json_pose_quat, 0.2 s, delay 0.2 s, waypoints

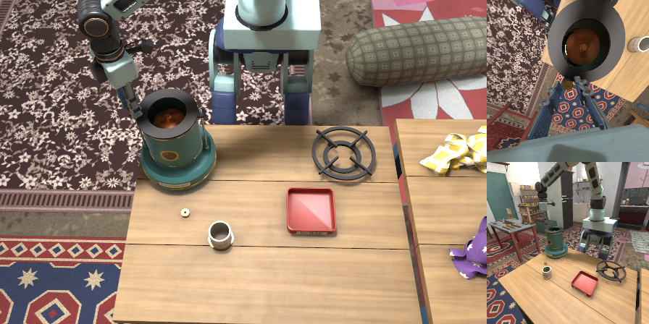R 363 -319 267, 0 0 -100, 75 66 0, 33. Base. Camera 1042 11 1134, -51 -4 -86, -4 100 -3
{"arm": {"position": [0.363, -0.319, 0.267], "rotation": [0.000, -0.414, -0.910, -0.001], "gripper": 0.033}, "base": [0.000, 0.000, 0.000]}

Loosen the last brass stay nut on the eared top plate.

{"arm": {"position": [0.363, -0.320, 0.267], "rotation": [0.001, -0.412, -0.911, 0.000], "gripper": 0.000}, "base": [0.000, 0.000, 0.001]}
